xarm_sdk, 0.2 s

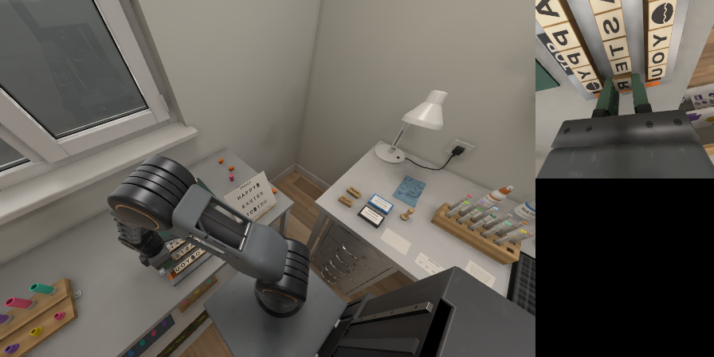R 405 230 42, -11 0 -99, -99 0 11, 23. Base. Camera -3 113 742, 48 -45 -75, -69 -73 0
arm.set_servo_cartesian([404.7, 230.4, 41.8, 173.4, 0.0, -90.0])
arm.set_gripper_position(209)
base.move(0.0, 0.0, 0.0)

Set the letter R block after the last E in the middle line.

arm.set_servo_cartesian([404.3, 230.0, 38.2, 176.3, 0.1, -89.8])
arm.set_gripper_position(173)
base.move(0.1, 0.0, 0.0)
